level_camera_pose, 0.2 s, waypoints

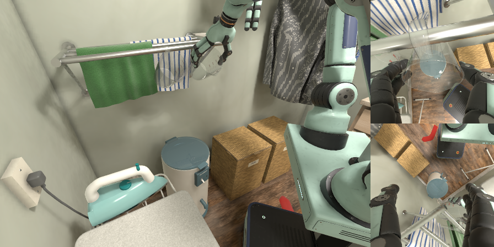R 298 35 875, 0 100 0, -33 0 -94, 152, tips 0 -92 177, 15 90 178, -15 90 178. L 96 168 785, -29 84 46, 92 11 37, 107, tips 0 67 176, 15 -62 178, -15 -63 178. Camera 1425, -2 53 85, 100 4 0
R574509469500600500467500406152t500500500i500500500m500500500 L524542446471584546592511537107t500500500i500500500m500500500

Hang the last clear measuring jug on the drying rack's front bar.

L524542446471584546592511537108t500501500i500499500m500499500
